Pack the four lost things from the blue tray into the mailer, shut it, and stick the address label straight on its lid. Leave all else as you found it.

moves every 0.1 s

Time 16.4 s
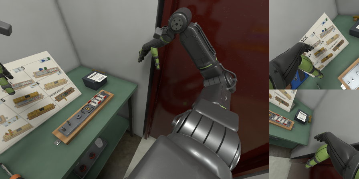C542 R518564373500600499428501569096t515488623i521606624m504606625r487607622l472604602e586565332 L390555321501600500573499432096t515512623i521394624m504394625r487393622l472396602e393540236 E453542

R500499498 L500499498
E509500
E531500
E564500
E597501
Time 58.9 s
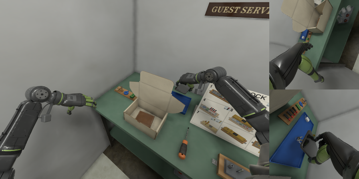C540 R581604382522593529428495569044t511508624i516589626m506545563r490543556l478542551e615582286 L425617344491597525407501463096t515521618i521386619m504385620r488385617l473393600e393602261 E488540

R492431497484509516500t503530496
R491432496484509516500
R489433491484509515500
R486435484484509514500
R481444473484510512500
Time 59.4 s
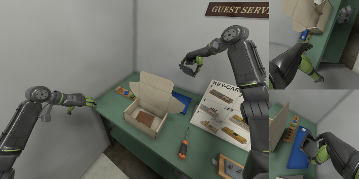C540 R576572378498600501440498580044t511508624i516589626m506545563r490543556l478542551e605568303 L425617344491597525407501463096t515521618i521386619m504385620r488385617l473393600e393602260 E488540

R476454461484510509500t505530496i501471497e498474506
R473469451486509505500e514478490
R471484444488508502500e523481480
R470498440489507500500e522486479
R468505441490507498500e518490481
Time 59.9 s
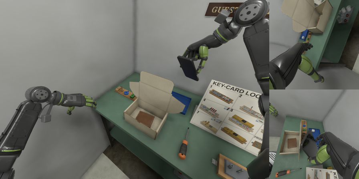C540 R560556351486596476456515588045t513508624i515589626m506545563r490543556l478542551e611557298 L425617344492597525407501463096t515521618i521386619m504385620r488385617l473393600e393602261 E488540

R464515446492508494500e509494490
R460523452494510490500e500494501
R459534467497513486500e490492511
R459542483500515483500e480486521
R463547499503515481500e472482527
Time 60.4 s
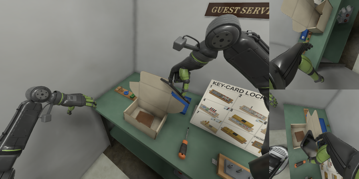C540 R541571330500595470481529594045t513508624i515589626m506545563r490543556l478542551e610552300 L425617344492597525407501463096t515521618i521386619m504385620r488385617l473393600e393602261 E488540

R467547510505514480500e465478530
R471548517506514480500t502530496e457476531
R472547520507514480500e445476532
R473548521507514479500e435474530
R473549521507514479500e424477526
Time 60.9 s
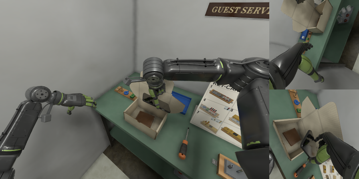C540 R526597340530592476516520597045t513508624i515589626m506545563r490543556l478542551e584539316 L425617344491597525407501463096t515521618i521386619m504385620r488385617l473393600e394602261 E488540

R474548522508514480500e417489521
R475545521508513481500e419511516
R480538517506511485500e435525510
R486528511504508489500e454525504
R495514505
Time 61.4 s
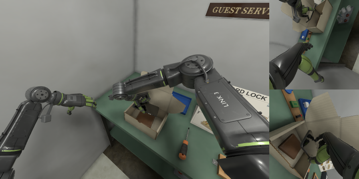C540 R516618350553581477540500592045t513508624i515589626m506545563r490543556l478542551e549543323 L426617344492597525407501463096t515521618i521386619m504385620r488385617l473393600e394602260 E488540

R500504500501501499500t501530496
hold
hold
hold
R500499499
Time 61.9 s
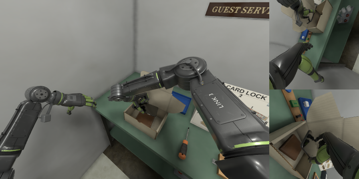C540 R516619350554581477541498591045t512508624i515589626m506545563r490543556l478542551e547544323 L425616344492597525407501463096t515521618i521386619m504385620r488385617l473393600e394602260 E488540

hold
R501500498
hold
hold
hold
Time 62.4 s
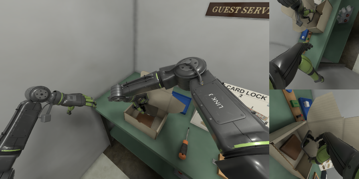C540 R516619350554581477541499591045t512508624i515589626m506545563r490543556l478542551e547545323 L426616344492597525407501463096t515521618i521386619m504385620r488385617l473393600e394602260 E488540

R501514497
R500530494
R500538495
R501537498500499500500e490524501
R501531499e491519499
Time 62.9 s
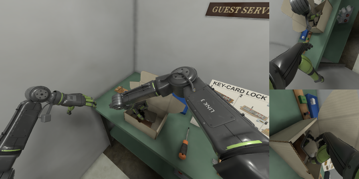C540 R516634349554581477540499591045t512508624i515589626m506545563r490543556l478542551e544554323 L426617344492597525407501463096t515521618i521386619m504385620r488385617l473393600e394602260 E488540

R501524499e492517499
R501518498e495514499
R501513499e495511499
hold
R501502499
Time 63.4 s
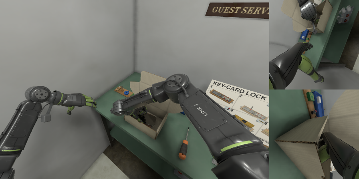C540 R515643349555581478540498592045t511508624i514589625m506545563r490543556l478542551e541560323 L426617344492597525407502463096t515521618i521386619m504385620r488385617l473393600e394602261 E488540

hold
hold
R501501498t503523498i503478499
R501501497t501508500i501493500
Rt500499500i500501500
Rt500497500i500503500
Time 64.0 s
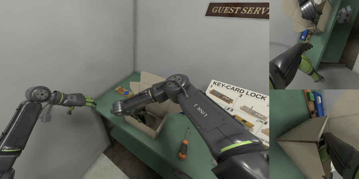C540 R515644349555581478540498592047t511506624i514591625m506545563r490543556l478542551e541560323 L426617344492597525407501463096t515521618i521386619m504385620r488385617l473393600e394602261 E488540

Rt500495500i500504500
R502497498t502490500i501507500m500499505r500500503l501498504
R502485498t503493500i502508500m500498507r500499504l500499503
R502469499t503496500i501503500m500498507r500498507l501498506
R501454499t502500500i500497500m500500506r500499504l500499503
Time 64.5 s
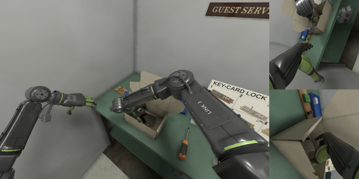C540 R515635348554581478540499592059t514497624i515599625m506543570r490541562l478540556e543556323 L426617344492597525407501463096t515521618i521386619m504385620r488385617l473393600e394602260 E488540

R501447499i500496500r500501503l500500503e507467500
R501454499m500501503r500500502l500500502e506469498
R501466499t501500500
R501482499l501500502
Rr500500502
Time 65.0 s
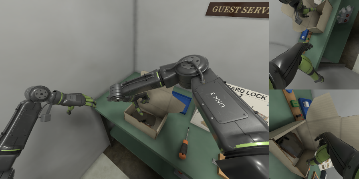C540 R515617348554581478540499592057t515498624i515596625m506544574r490541564l479539559e547543323 L425616344492597525407502463096t515521618i521386619m504385620r488385617l473393600e394602261 E488540

R502499499r500500502l500500501
Rr500499501
R503498498
R510490491497498505500e517488499
R519480482494497511500e536471495
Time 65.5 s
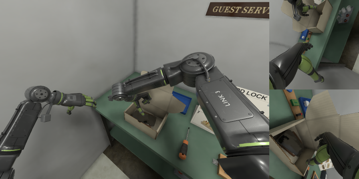C540 R518615346551583476538503592057t515498624i515596625m506544574r490540566l478539559e550541323 L426616344492597525407502463096t515521618i521386619m504385620r488385617l473393600e394602260 E488540

R529468474492497516500e557466489
R535460469491496518500
R538456468490496520500
R538456468489496520500
R539456469489495520500
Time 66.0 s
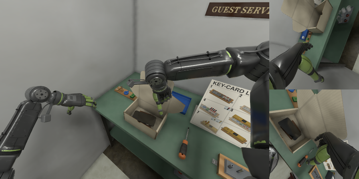C540 R535594329522591464525531592057t515498624i515596625m506544574r490540566l478539559e588528311 L425617344492597525407502463096t515521618i521386619m504385620r488385617l473393600e393602261 E488540

R540457472489495520500
R545461484490495520500
R549468500492494519500
R545485523496494514500
R537502542500495508500
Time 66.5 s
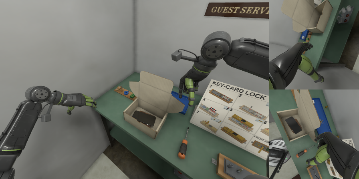C540 R556580331497589454503546589057t515498624i515596625m506544574r490540566l478539559e617539287 L425616344492597525407501463096t515521618i521386619m504385620r488385617l473393600e393602261 E488540

R527515553503497502500
R519520555505497499500
R514524554506496497500
R513527553508495497500e486500519
R511530550510493497500
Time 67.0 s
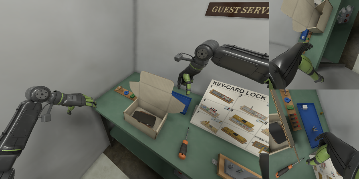C540 R567592360501592462496538592057t515498624i515596625m506544574r490540566l478539559e614542293 L425617344492597525407501463096t515521618i521386619m504385620r488385617l473393600e394602261 E488540

R509533549511491497500
R506538548512489497500
R503540547513488496500
R500543544515486496500
R497544541515484497500
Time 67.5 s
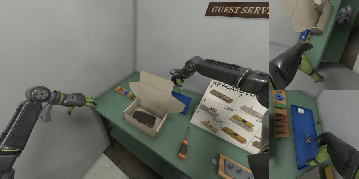C540 R571614385513598484477518595057t515498624i515596625m506544574r490540566l478539559e607549302 L425617344492597525407501463096t515521618i521386619m504385620r488385617l473393600e393602260 E488540

R496545538515483497500e482522517
R496543536515483496500e479523517
R496535529512486497500e481524514
R496525520509490498500e485518509
R497513510506495499500e490510507
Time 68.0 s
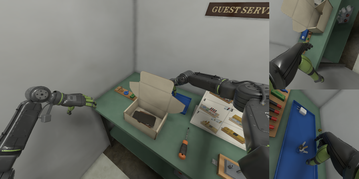C540 R571633402518598508454501589057t515498624i515596625m506544574r490540566l478539559e598560309 L425617344492597525407501463096t515521618i521386619m504385620r488385617l473393600e393602260 E488540

R498504502e495505504
hold
hold
hold
hold
R498498499
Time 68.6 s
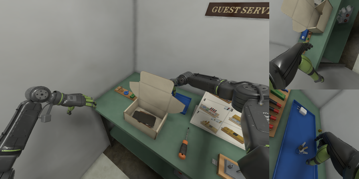C540 R570634403518598509454500589057t515498624i515596625m506544574r490540566l478539559e598561310 L425617344492597525407501463096t515521618i521386619m504385620r488385617l473393600e393602260 E488540

hold
R498498498
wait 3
Ri500501500
Rt500498500i500503500
Rt500494500i500506500
Rt500492499i500508499
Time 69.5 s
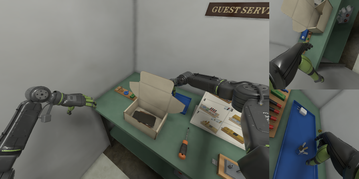C540 R570633403518598509454500589062t515495624i515600625m506544574r490540566l478539559e598560310 L425617344492597525407501463096t515521618i521386619m504385620r488385617l473393600e393602260 E488540

Rt500493499
hold
hold
hold
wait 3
R500502498t500515501i500488501
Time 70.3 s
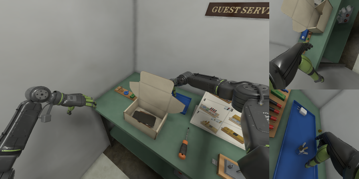C540 R570633402518598509454500589071t515488623i515604624m506544574r490540566l478539559e598560310 L425617344492597525407501463096t515521618i521386619m504385620r488385617l473393600e393602260 E488540

R500505497t500516500
R500507497t500514497i500488498
R500507497t500510492i500489489
R500507497t501512484i501487482
R500506497t501511486i501490486
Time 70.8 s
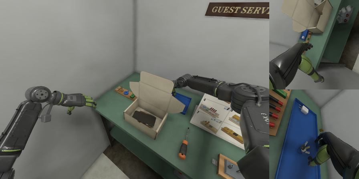C540 R570638402518598509454500589036t516511616i515581615m506544574r490540566l478539559e597562310 L425617344492597525407501463096t515521618i521386619m504385620r488385617l473393600e393602260 E488540

R500506497t499505497i500498501m500500499
R501507497t500502497i501499499m499500500
R501508497t500503500i501495497m500500499r500500499l501500499
R500510498t501510497i502489493m500500497r500500497l501500497
R499517498t500500498i500501498m500500501r500500501l501500500
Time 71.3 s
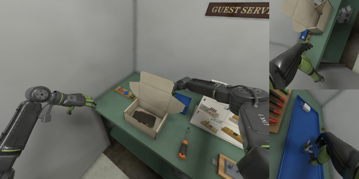C540 R571642401518598509454500589023t516520608i517572607m506544573r490540565l479539558e597565310 L425617344492597525407501463096t515521618i521386619m504385620r488385617l473393600e393602260 E488540

R499524498t500497498r500500501l500500501
R500522498i499506501m500500502
R500515499
R499508498
hold
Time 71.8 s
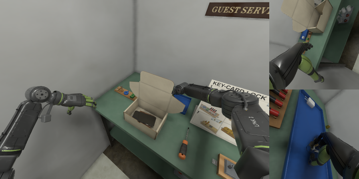C540 R571652401518598510454500589027t516518606i516576607m506544574r490540566l479539559e594571311 L425617344492597525407501463096t515521618i521386619m504385620r488385617l473393600e393602260 E488540

hold
Ri500501501
Rt501505500i501496501
hold
Ri501496501
R500502497i500496501
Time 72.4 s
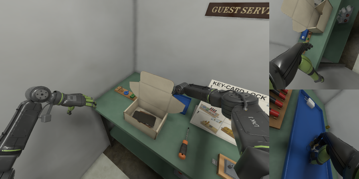C540 R570652401518598510454499589022t517522606i517573607m506544574r490540566l479539559e594571311 L425617344492597525407501463096t515521618i521386619m504385620r488385617l473393600e394602261 E488540

Rt500497500i500500501
Rt500500499i500498500m500500499
Rt500503499i501496499m500500497r500500497l500500498
R501503497t500506499i501494499
Rm500500497r500500497l501500497
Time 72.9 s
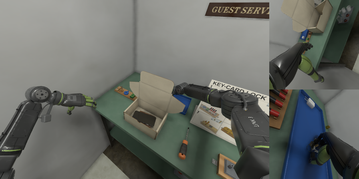C540 R570652402518598510454499589020t517522606i517571607m506544572r490540563l479539558e594571311 L425617344492597525407501463096t515521618i521386619m504385620r488385617l473393600e394602261 E488540

Rt501506499i501494499m500500497r500500497
Rm500500497r500500497l501501498
Rm500500497r500500497l500500498
Rm500500497r500500497l500500498
hold
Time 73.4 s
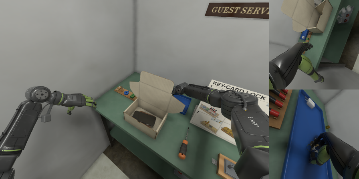C540 R570652402518598510454499589020t517522606i517571607m506544567r491540559l479540554e594571311 L425617344492597525407501463096t515521618i521386619m504385620r488385617l473393600e394602261 E488540

Rm500500497r500501498l500501498
R500501497
R500496497
R501487497m500501498r499501499l500501499
R501470496500501500500t500504499
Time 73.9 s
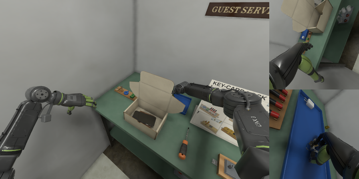C540 R571649401518598509454500589017t517524606i518568607m506544563r490541557l478541552e595569310 L425617344492597525407501463096t515521618i521386619m504385620r488385617l473393600e393602260 E488540

R501456493499502500500r499501499l500501499
R504446484495504500500t500504499i500496499r500502499
R507442475492506500500e520467488
R509441470490508500500t500505498i501495498
R510442467489509500500i501494498
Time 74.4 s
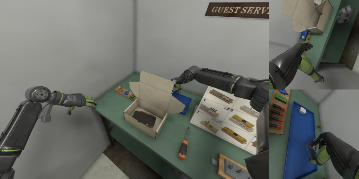C540 R574620390519598496464511593017t517525606i517568607m506545563r490543556l478542551e606554304 L425617344492597525407501463096t515521618i521386619m504385620r488385617l473393600e393602260 E488540

R508443465489509500500t500506498i501493498
R505445463488508500500
R501448458487508500500
R497454452487509500500
R491462446487509499500e508485487
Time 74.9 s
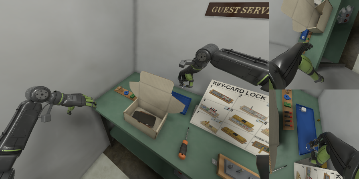C540 R575594367516595473479530593017t517525606i517568608m506545563r490543556l478542551e614545294 L425617344492597525407501463096t515521618i521386619m504385620r488385617l473393600e393602260 E488540

R485471443487509499500
R481480440487508499500
R477487440488508499500
R473493440488507499500
R469499441490506499500
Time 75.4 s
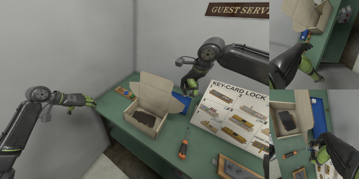C540 R563586335513587453493548587017t517525607i517568608m506545563r490543556l478542551e617542288 L425617344492597525407501463096t515521618i521386619m504385620r488385617l473393600e393602261 E488540

R463510450495504499500e496495504
R456522463501502499500e489493513
R454533484509498499500
R456541505515494499500
R460545520518492499500
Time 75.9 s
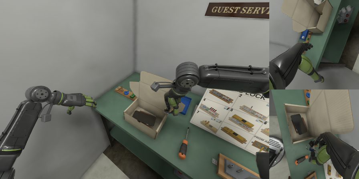C540 R542602327517592466492536593017t517525607i517568608m506545563r490543556l478542551e611541297 L425616344492597525407501463096t515521618i521386619m504385620r488385617l473393600e394602261 E488540

R463546528520491499500
R466545529521491500500
R469542528520491500500e471519526
R475534523517493500500e473517521
R482525516513495500500
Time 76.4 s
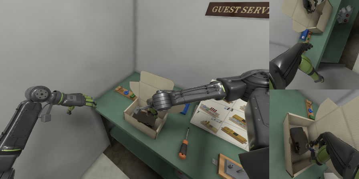C540 R526623342520598500478505597017t517525607i517568608m506545563r490543556l478542551e596549311 L425616344492597525407501463096t515521618i521386619m504385620r488385617l473393600e394602261 E488540

R491513508507497500500
R498504503
hold
hold
hold
hold
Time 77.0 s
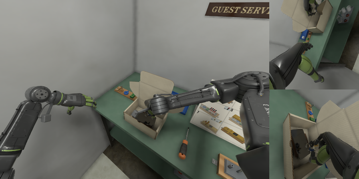C540 R525626344521598504476501597017t517525607i517568608m506545563r490543556l478542551e593551313 L425617344492597525407501463096t515521618i521386619m504385620r488385617l473393600e394602261 E488540

R501500500
R502500500
hold
hold
hold
R501515497
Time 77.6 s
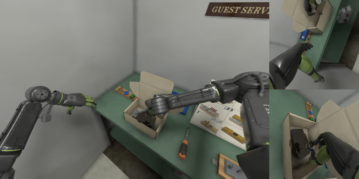C540 R525626344521598504476501597017t517525607i517568608m506545563r490543556l478542551e594551313 L425617344492597525407501463096t515521618i521386619m504385620r488385617l473393600e394602261 E488540

R502532495
R502538496
R501533499e494518503
R500526499e494512503
R500518498e496509502
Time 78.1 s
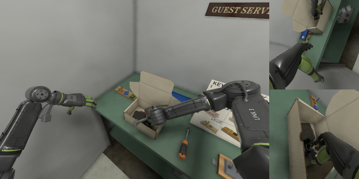C540 R526644343521598504476501597017t517525607i517568608m506545563r490543556l478542551e591561314 L425617344492597525407501463096t515521618i521386619m504385620r488385617l473393600e394602260 E488540

R500508498e498505501
R501504498
hold
hold
Rt500504499i501495499
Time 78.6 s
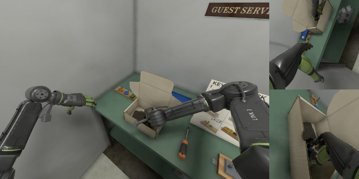C540 R525645344520598505476500597017t517525607i517568606m506545563r490543556l478542551e591562315 L425617344492597525407501463096t515521618i521386619m504385620r488385617l473393600e394602261 E488540

Rt500502500i500498500
R501502498t500499500i500501500
Rt500497500i500503500
Rt499494500i499506500
R501498499t499493500i499507501m500499505r500498503l501498502
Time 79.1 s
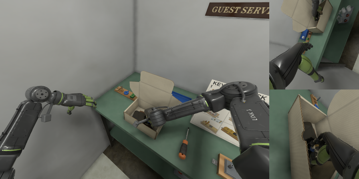C540 R526645343520598504476501597023t516521606i517572606m506545563r490543556l478542551e591562314 L425617344492597525407501463096t515521618i521386619m504385620r488385617l473393600e394602261 E488540

R501484498i499507502m500498507r500498507l500499503
R501467499m500499508r500500505l501498506
R500452499501501500500t500501500i500500501m500500506r500500502e507472497
R500444499m500501504r500500502l500500503
R500451499l500500502
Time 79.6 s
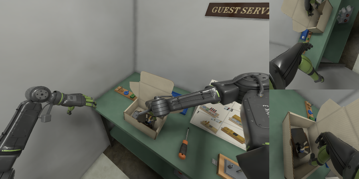C540 R526624344520598505477499597027t516518607i516576608m506544573r490541563l479540557e594552313 L425617344492597525407501463096t515521618i521386619m504385620r488385617l473393600e394602261 E488540

R500464499m500500501r500500502l500500502
R500481499m500500501r500500502
hold
hold
Rr500499501
R500499498499500501500 L499499497500499500500
